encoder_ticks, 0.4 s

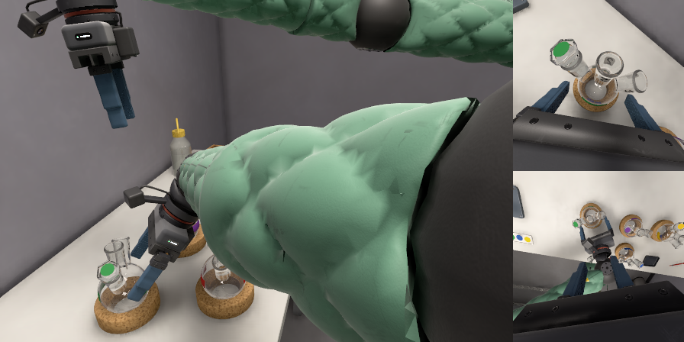R joints 98 -3 -83 40 92 -105 20, 976 138 357, -10 -3 -99, 42 -91 -1, 43. L joints 93 26 -112 83 53 -74 -78, 992 161 82, 53 35 -77, 55 -84 0, 101. Torso joints 659. Camera 664 522 463, 25 -88 -41, -96 -26 -3
3161,2011,1109,2508,3097,852,2275,43,3108,2347,772,2993,2655,1210,1164,101,659

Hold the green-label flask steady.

3161,2011,1109,2510,3097,852,2276,43,3084,2339,766,2943,2645,1249,1145,101,660
